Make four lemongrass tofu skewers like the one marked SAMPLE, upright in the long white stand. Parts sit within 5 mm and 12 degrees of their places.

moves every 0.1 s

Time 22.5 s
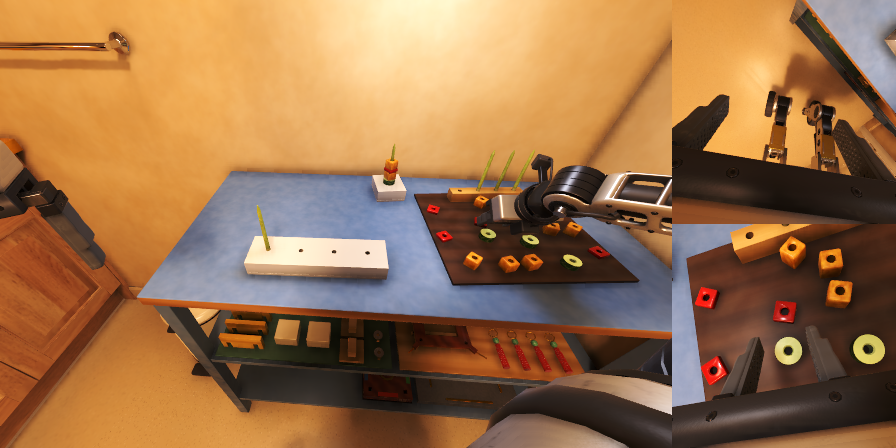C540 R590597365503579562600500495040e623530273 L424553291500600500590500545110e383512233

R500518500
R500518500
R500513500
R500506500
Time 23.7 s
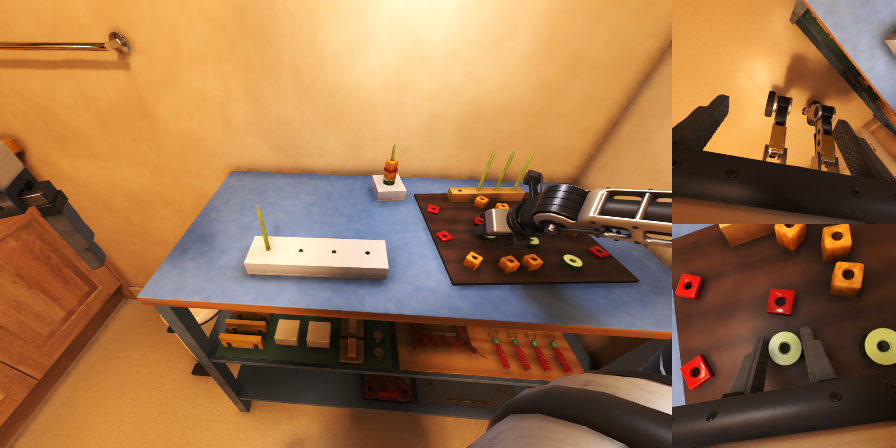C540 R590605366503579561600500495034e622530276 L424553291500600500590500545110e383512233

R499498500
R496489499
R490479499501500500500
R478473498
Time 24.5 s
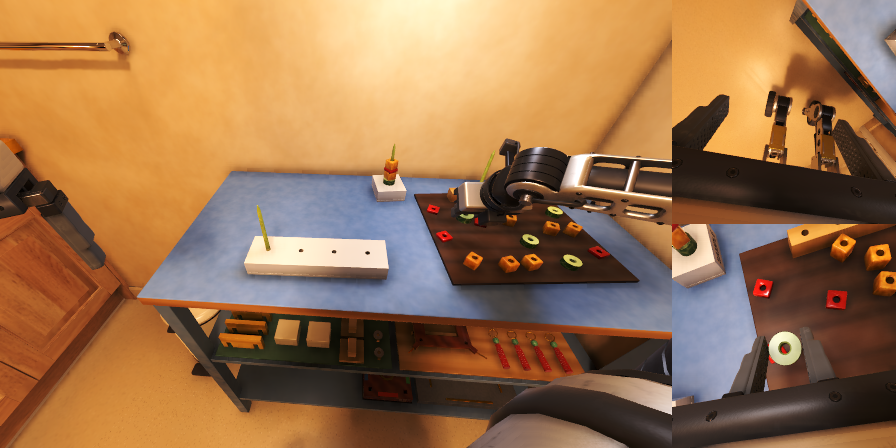C540 R568587363503579562600500495034e621531280 L424553291500600500590500545110e383512233

R452482494
R452484494
R451485494
R451486494
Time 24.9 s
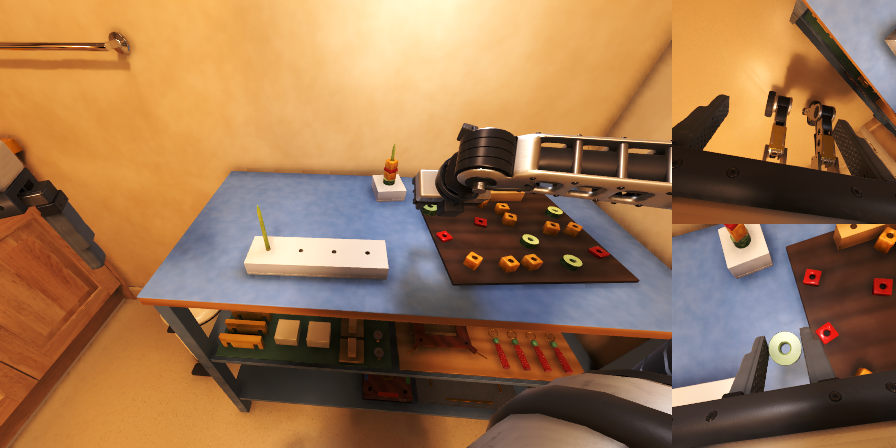C540 R546580360503579562600500495034e613532296 L424553291500600500590500545110e383512233

R451487494e469497541 Le500500500
R451488494
R451489494
R450490493499500501500
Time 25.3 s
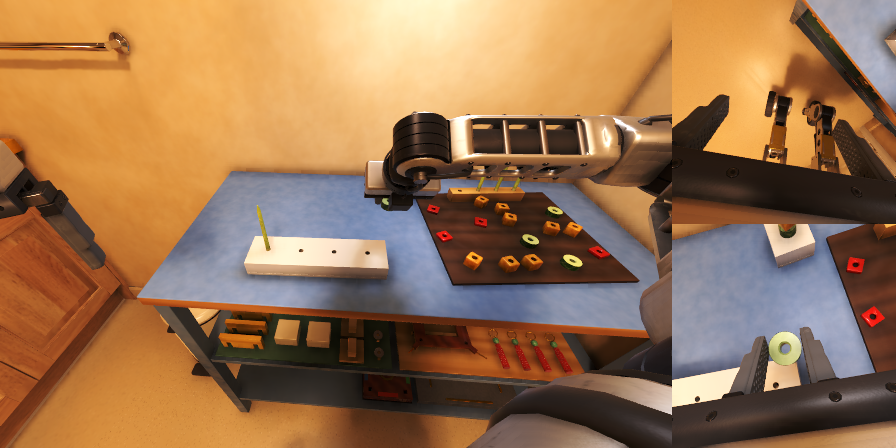C540 R525574357503579562600500495034e597531314 L424553291500600500590500545110e383512233

R450490493
R450490494
R450491494e448493523
R449491493e447490518
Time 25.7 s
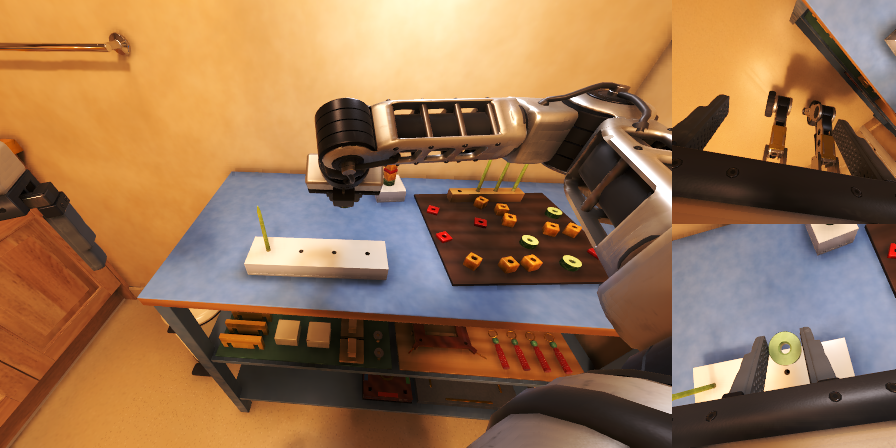C540 R502571354503579561600500495034e575529326 L424554291500600500590500545110e383513233

R449492493
R450493494500499500500
R450493494
R451494493
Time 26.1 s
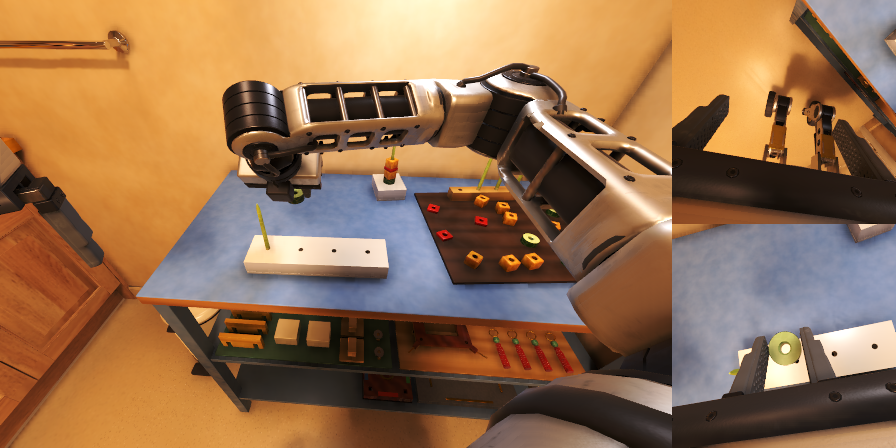C540 R480566351503579561600500496034e552525331 L424552291500600500590500545110e383512233

R454495494
R464497495
R475499496
R487500499
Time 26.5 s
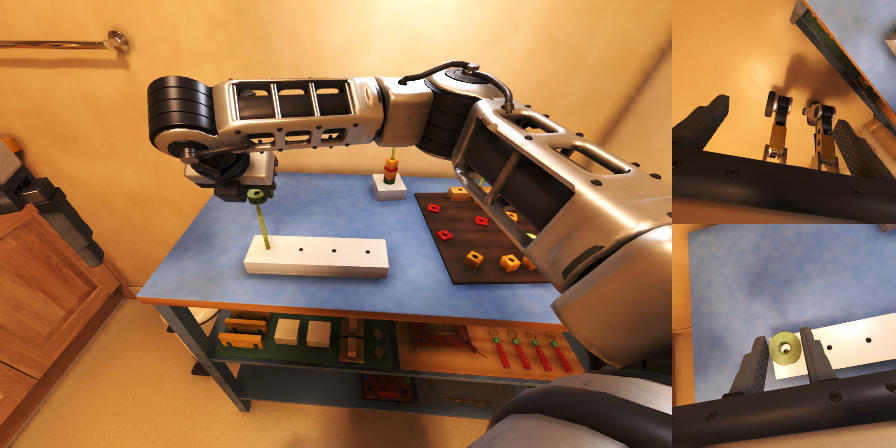C540 R465565349503579561600500496034e535525329 L424552291500600500590500545110e383512233

hold
hold
hold
R500507499
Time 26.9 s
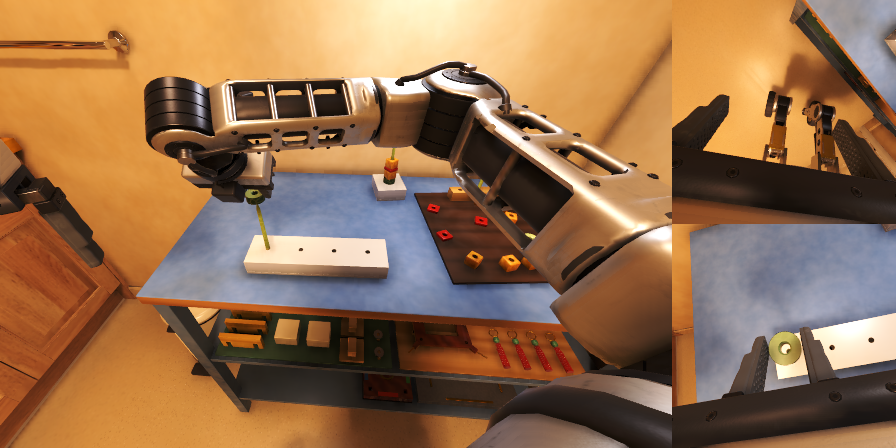C540 R465565349502579561600500496034e535525329 L424552291500600500590500545110e383512233

R500514499
R500524499
R500532500
R500537501
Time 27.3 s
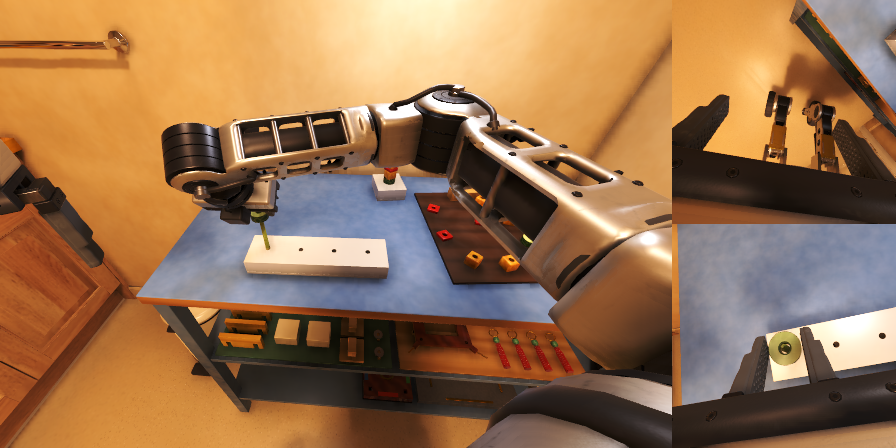C540 R465577349502579561600500496034e535530329 L424552291500600500590500545110e383512233

R500539500
R500538500
R500534500
R500526500
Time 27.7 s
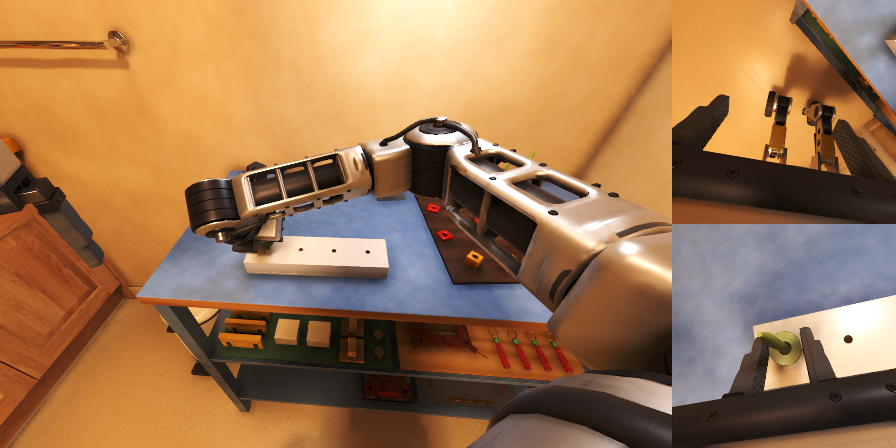C540 R465593349503579561600500496034e534539329 L424552291500600500590500545110e383512233

R500517500
R500508500
hold
hold
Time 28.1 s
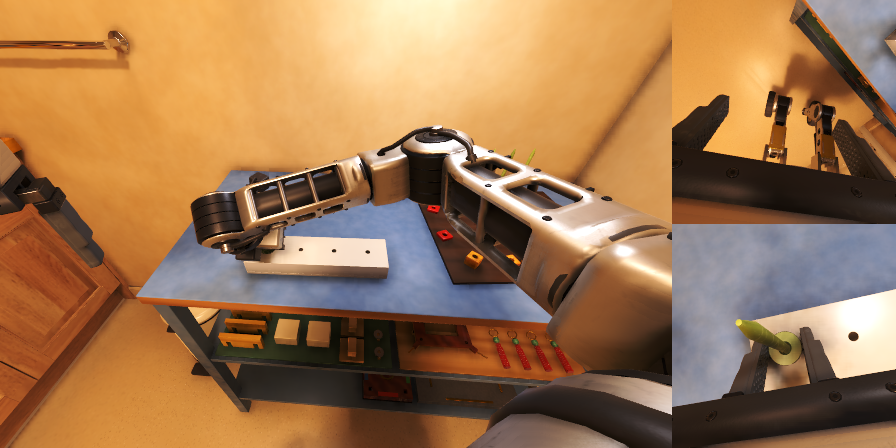C540 R465597349502579561600500496034e534541329 L424552291500600500590500545110e383512233

hold
hold
hold
hold
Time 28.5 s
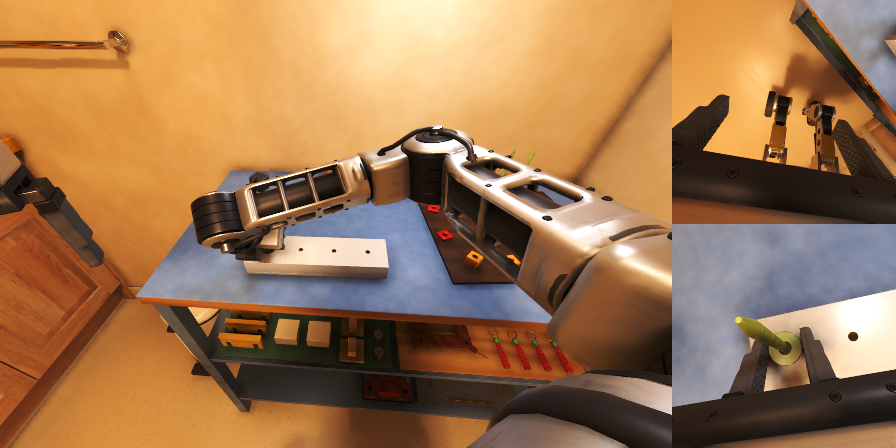C540 R465596349502579561600500496034e534541329 L424552291500600500590500545110e383512233

hold
hold
hold
R500500500500500500513
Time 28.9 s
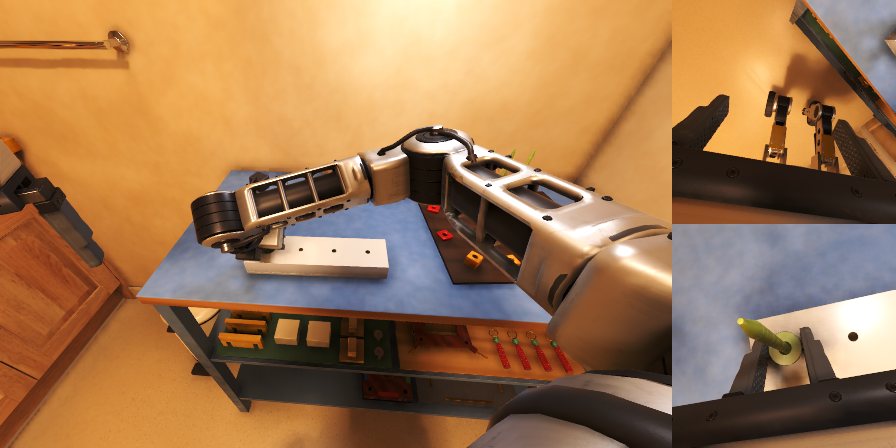C540 R465596349502579561600500496036e534541329 L424552291500600500590500545110e383512233

hold
hold
R500497492e498494500
R500492481e497493500
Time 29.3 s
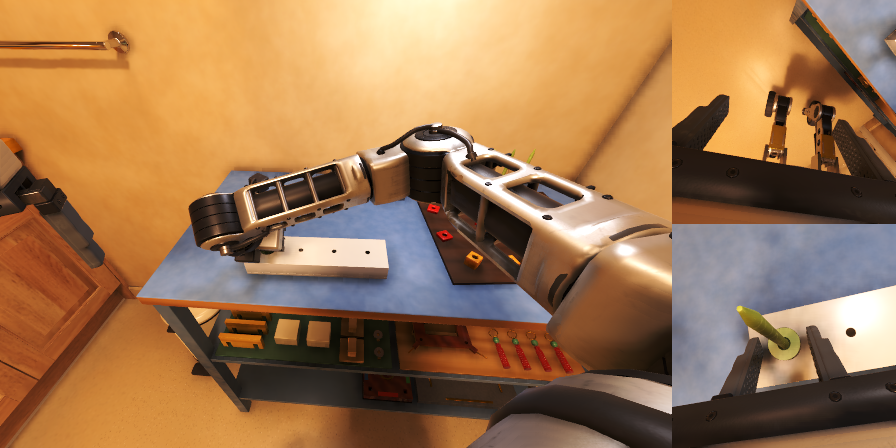C540 R465596346502579561600500496047e534541328 L424553291500600500590500545110e383512233

R510486477499499500500
R525483479497498500500
R539483487496496500500
R547486495494493500500
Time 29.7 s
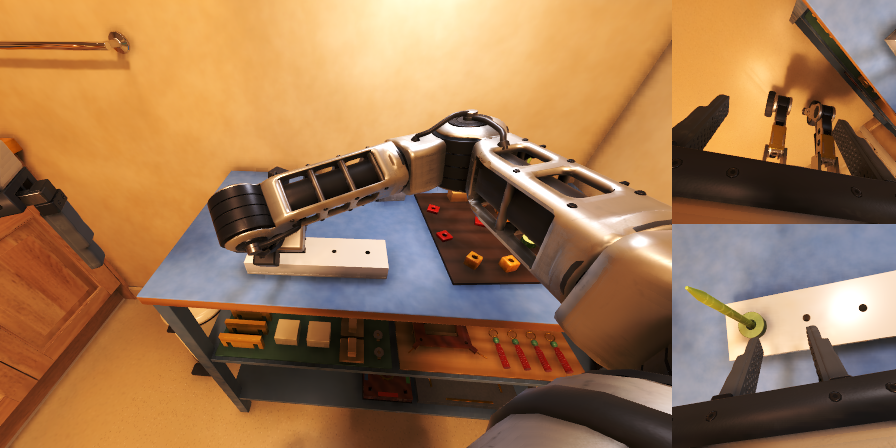C540 R478589339499582558600500501047e543537330 L424553291500600500590500545110e383512233

R550488502493491499500
R551490507494489499500
R550491509495488499500
R550492511497488499500
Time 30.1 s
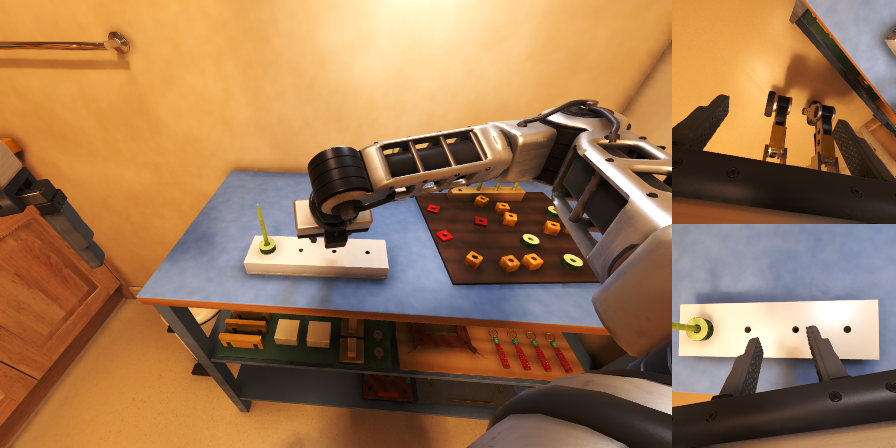C540 R500584342491586550598500518047e573533327 L424553291500600500590500545110e383512233

R549492512498488500500e566492470
R549493512499487500500e562493463
R550495511500487499500e558497456
R551496509500487499500
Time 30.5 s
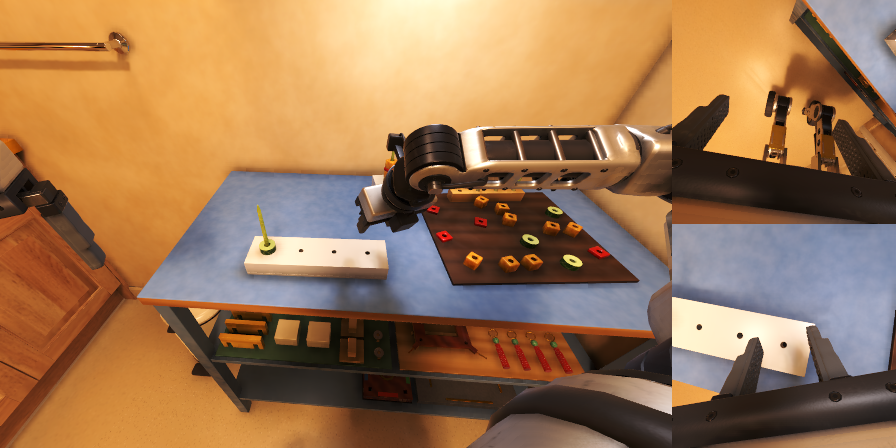C540 R522582347481587546593500537047e601532311 L424553291500600500590500545110e383512233

R551497506501487500500
R551499502502487501500
R551501497503488501500
R551502493505489502500e526500435
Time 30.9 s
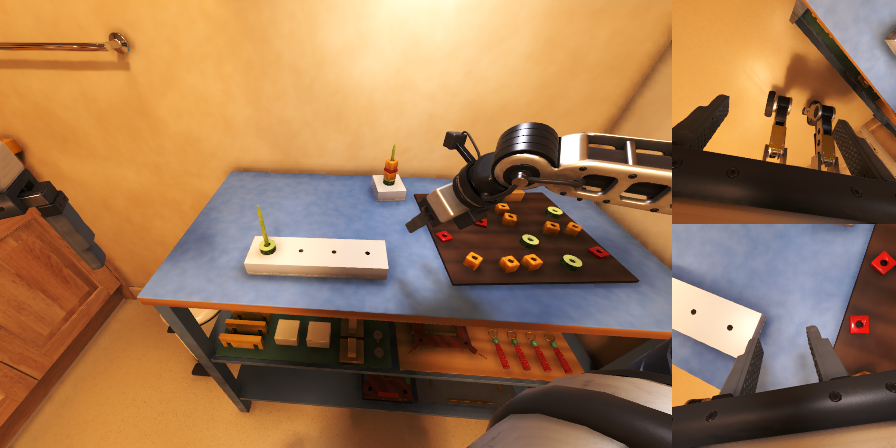C540 R545582347471585544584500554047e619531285 L424553291500600500590500545110e383512233

R551506492505490503500e520501434
R550510492505491503500e512500440
R546516494504492502500e505499455
R540524497503494502500e502501469
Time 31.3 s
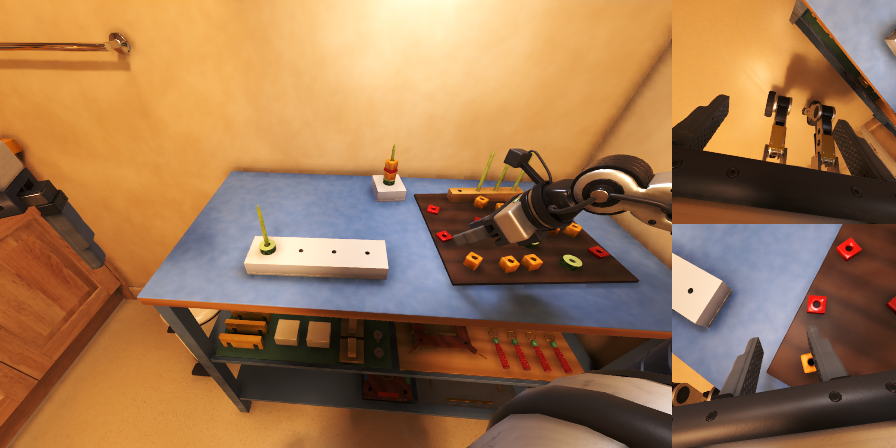C540 R566587344461580546577500564047e624531260 L424553291500600500590500545110e383512233

R528527499502497501500e501502485
R515524500e500502497 Le500499500
R506516500
hold
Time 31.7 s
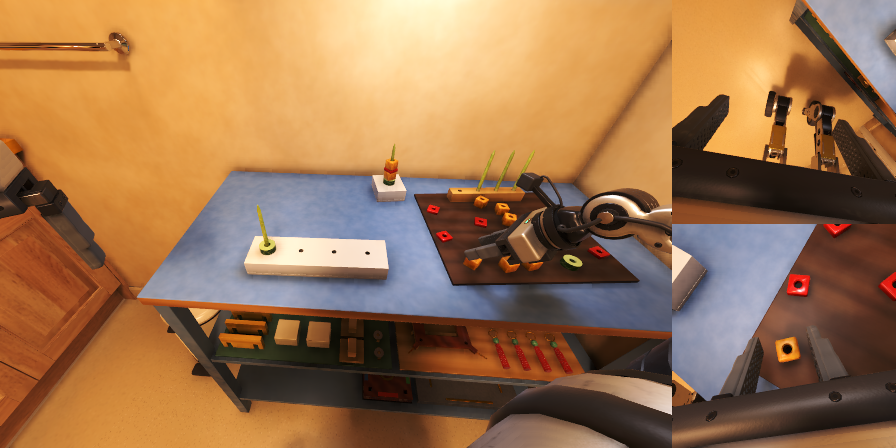C540 R572596344460579546576500566047e624532256 L424553291500600500590500545110e383512233

hold
hold
R499508500500498500487
R499517501
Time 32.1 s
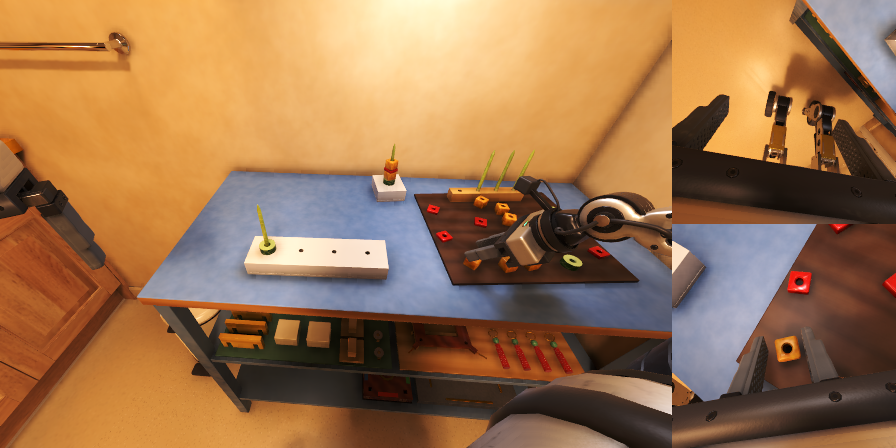C540 R572599344459579546574500567034e625532257 L424553291500600500590500545110e383512233

R500518501500499500500
R500515500
R500508500
R500503500
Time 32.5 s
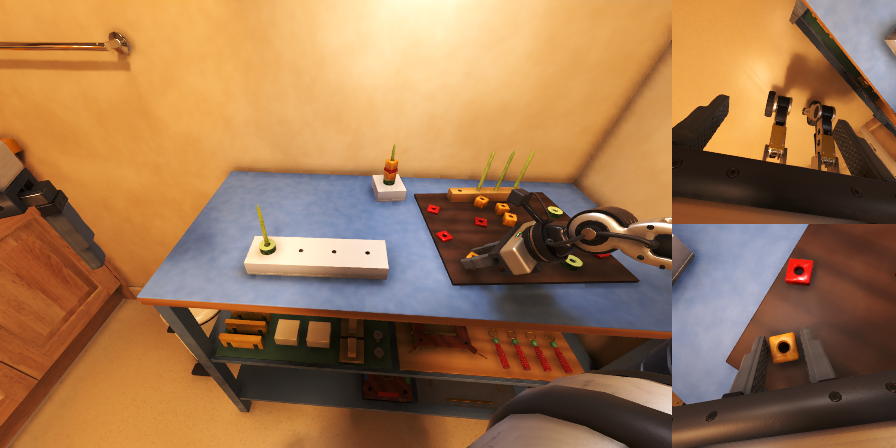C540 R572604344459579545574500567034e624532260 L424553291500600500590500545110e383512233

R500500500
hold
R500500500500500500497
R500500500500500500496
hold
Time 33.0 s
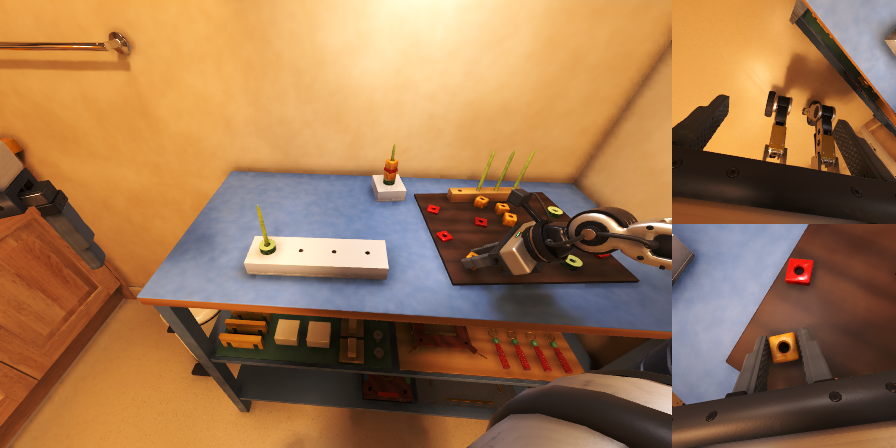C540 R572604344459579545574500567030e624532260 L424553291500600500590500545110e383512233

R500500500500500500497
hold
R500500500500500500497
hold
hold
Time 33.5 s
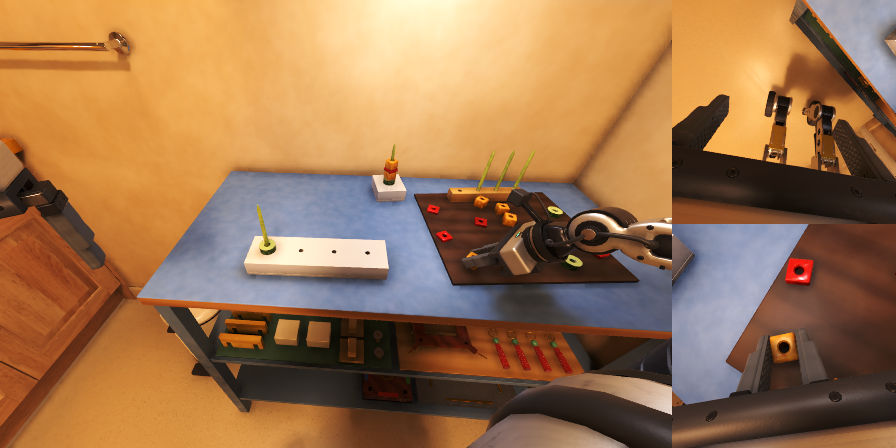C540 R572604344459579545574500567025e624532260 L424553291500600500590500545110e383512233

R499498500
R494490500
R486481501
R473475502500503500500e499501506
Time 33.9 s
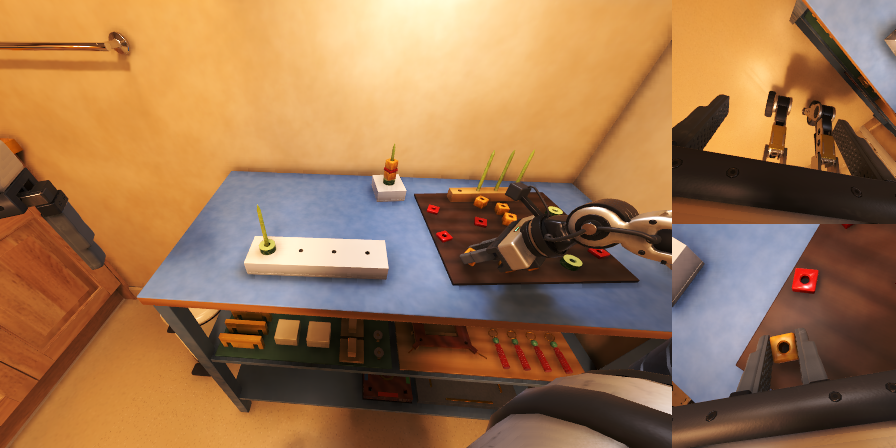C540 R568599344459579546574500567025e624531260 L424553291500600500590500545110e383512233

R461473503500505500500e498503517
R455473505500508500500e497503528
R454476505500510501500e493504537
R453478505500512501500
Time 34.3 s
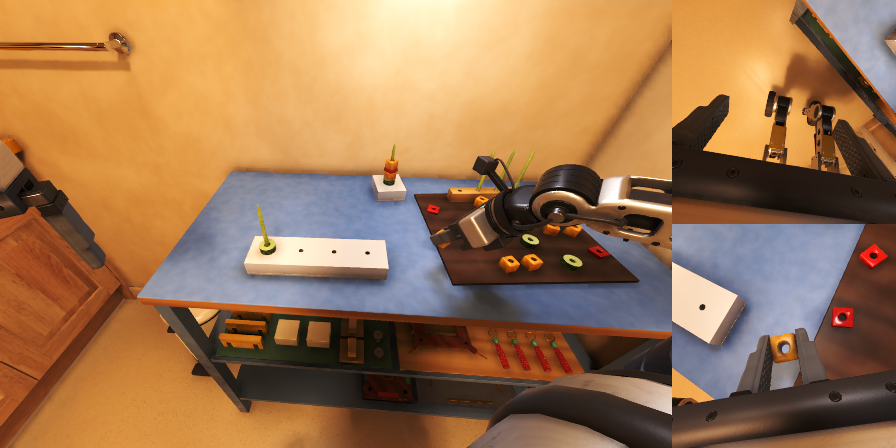C540 R550588346464579550581500559024e623533271 L424553291500600500590500545110e383512233

R452479504500513501500
R451481503500514501500
R451482503500514500500
R451483502499514500500
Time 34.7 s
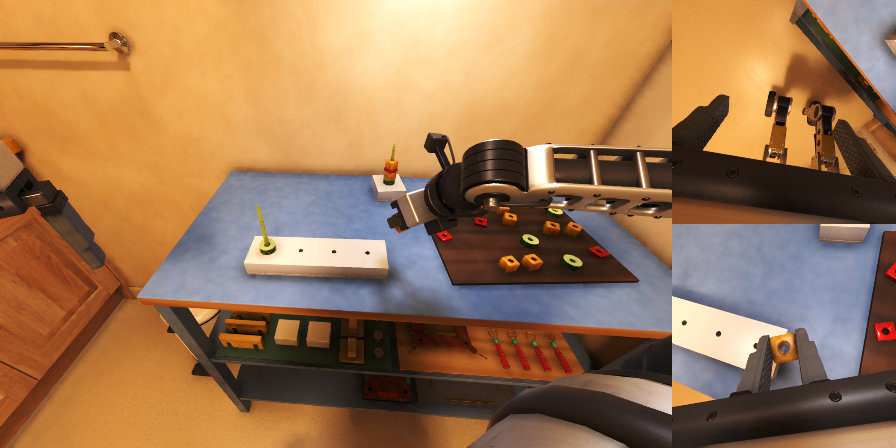C540 R528579347475579556591500541025e612531298 L424553291500600500590500545110e383512233

R451483502500514501500e444486560
R450485501500514501500
R450486501500514500500
R450487500500514500500
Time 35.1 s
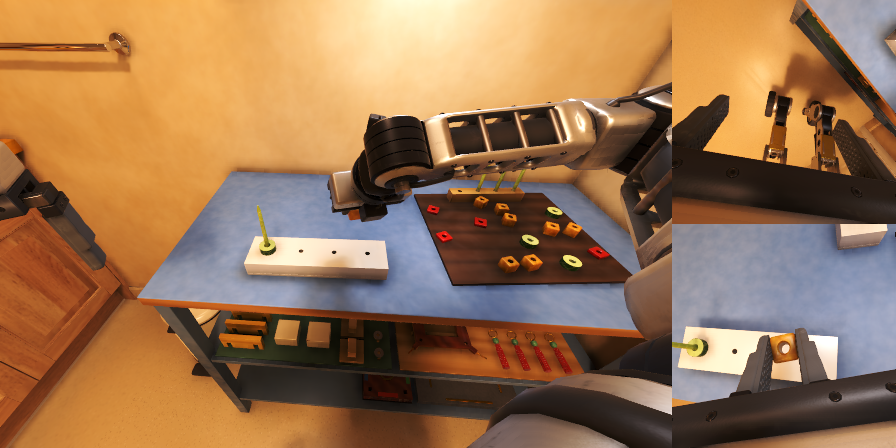C540 R506573348488579560598500520025e585526322 L424553291500600500590500545110e383512233

R449487500500513500500e429486525
R449489500500511500500
R449490500500510500500
R449492501500508501500
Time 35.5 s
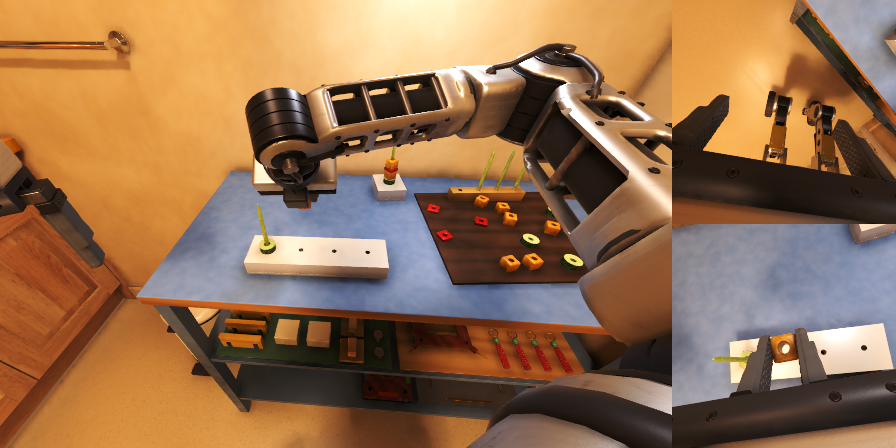C540 R484567348499579561600500502024e555520330 L424553291500600500590500545110e383512233

R452494501500506501500
R462497501
R473499501
R486500501
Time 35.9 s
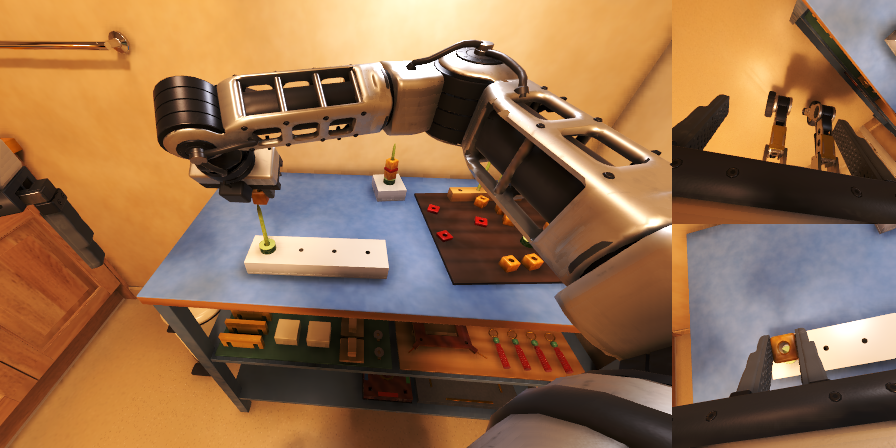C540 R467565349503579561600500496024e536520329 L424553291500600500590500545110e383512233

R495500500500500500500
hold
hold
R500509501
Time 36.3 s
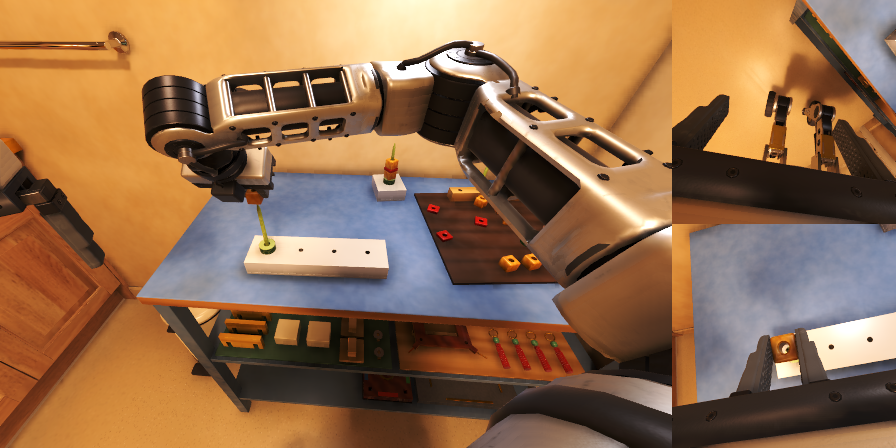C540 R465565349503579561600500496024e535520329 L424553291500600500590500545110e383512233

R500519501
R500530501
R499538500
R500543499
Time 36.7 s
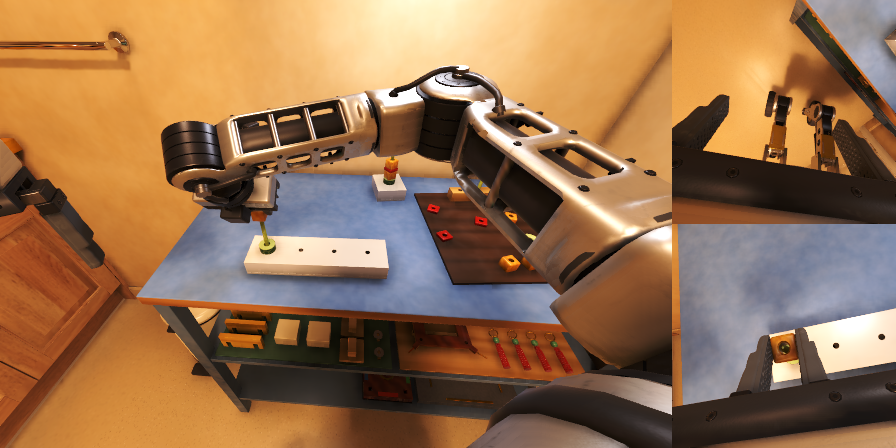C540 R465577349503579561600500496024e534526329 L424553291500600500590500545110e383512233

R500542499
R500532500e496514499
R500521500e497507499 Le500500501
R500511500
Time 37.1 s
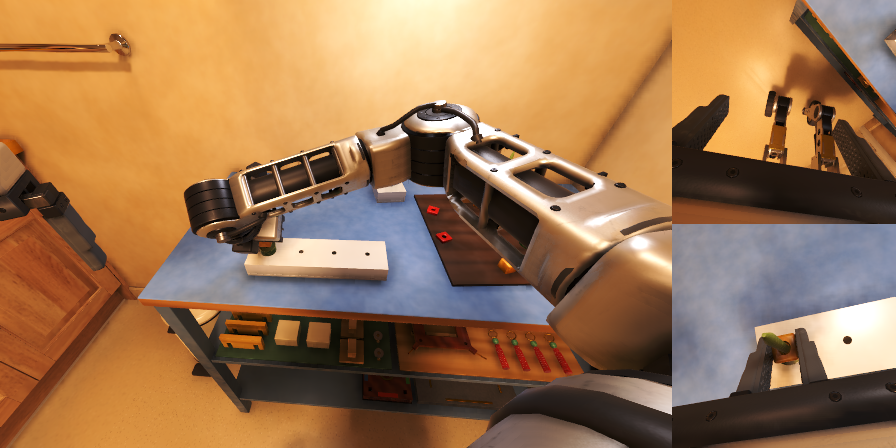C540 R465593349503579561600500496025e533534329 L424554291500600500590500545110e383513233

hold
hold
hold
hold
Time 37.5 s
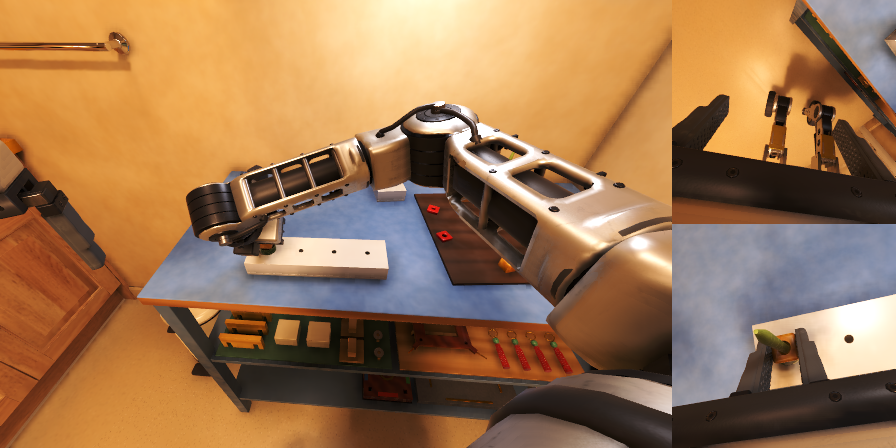C540 R465593349503579561600500496025e533534329 L424553291500600500590500545110e383513233

R500499500500500500516
hold
hold
hold
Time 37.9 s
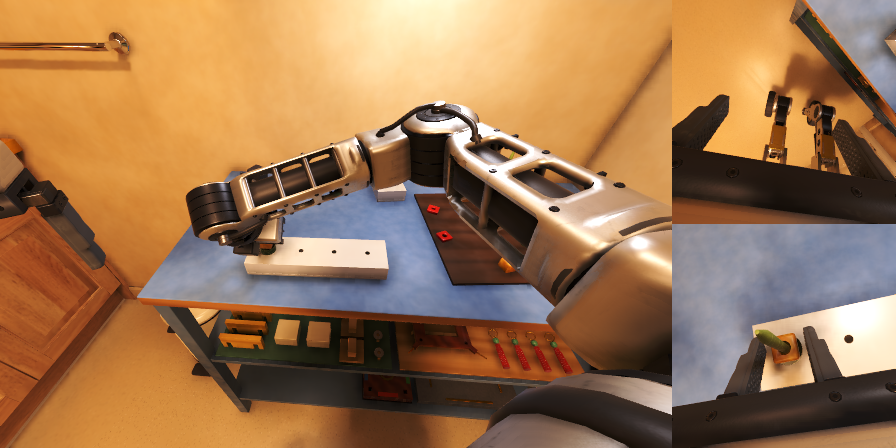C540 R465593349503579561600500496041e533534329 L424553291500600500590500545110e383513233

R500495496
R499487488
R502476480499500500500
R506465475498500500500
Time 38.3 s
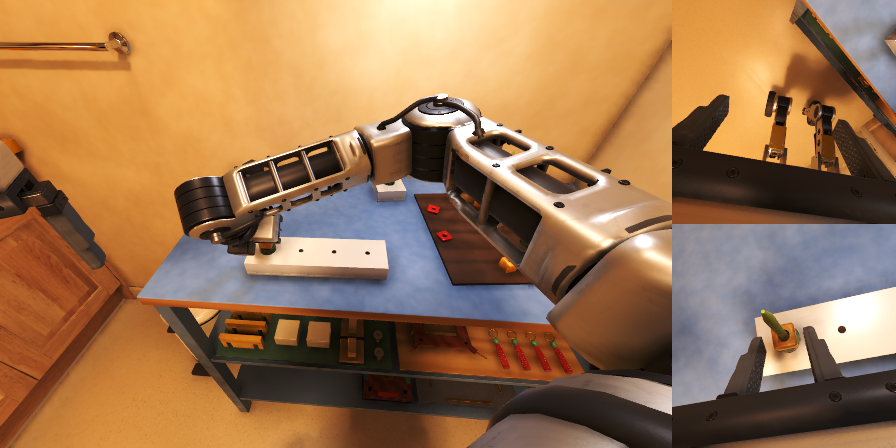C540 R465587344502579561600500496041e533531329 L424553291500600500590500545110e383513233

R517463477496500500500
R531467484495500500500
R542473494494500500500
R549481501493500500500
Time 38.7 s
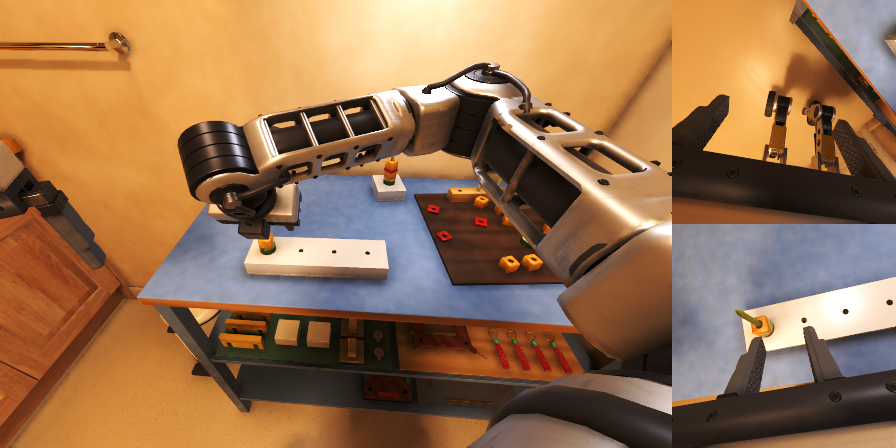C540 R478572337502583555600500496041e545524330 L424553291500600500590500545110e383513233

R551489507494498500500
R552496511496495500500
R552501512498493499500e564502486
R551505514499492499500e564503479
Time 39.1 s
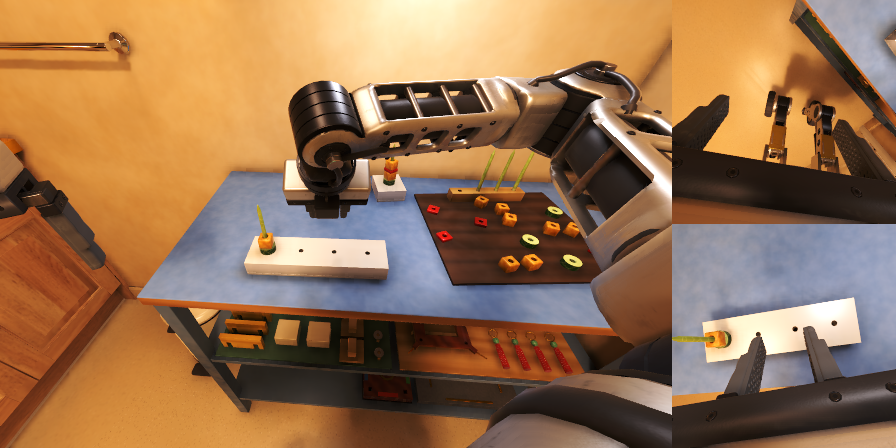C540 R500570341498587550600500503041e572524327 L424553291500600500590500545110e383513233

R549508515500492500500
R549510516500491500500
R548512517500490500500
R548514517502491500500
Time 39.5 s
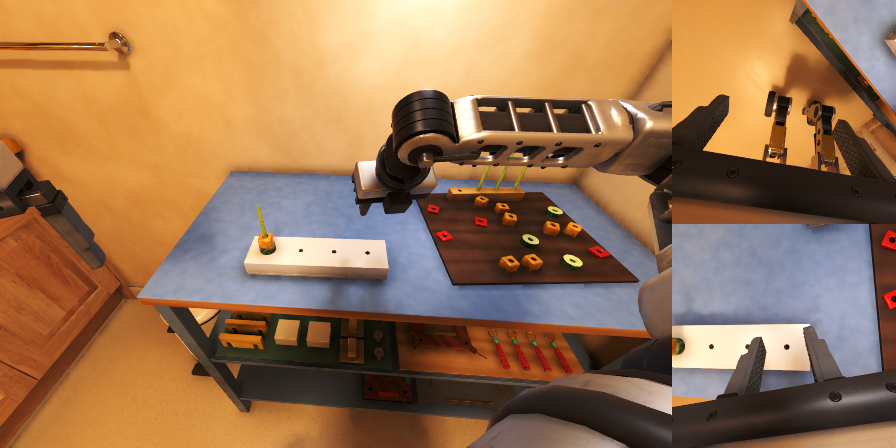C540 R522574348491587549598501517041e599529312 L424553291500600500590500545110e383513233

R547518517503491500500
R545520517505491500500
R544522517506492501500
R543524517506492502500
